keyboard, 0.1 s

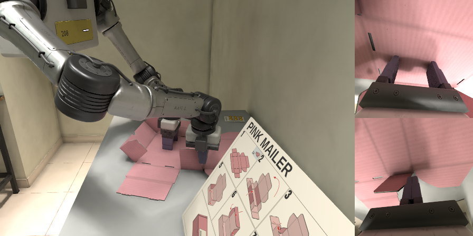R 78 421 698, 4 99 13, 97 -1 -26, 0. L -28 467 885, -5 100 1, -25 0 -97, 65. Base. Camera 483, 0 38 92, 100 0 0

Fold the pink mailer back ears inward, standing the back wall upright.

R> a6 r8 w2 z5
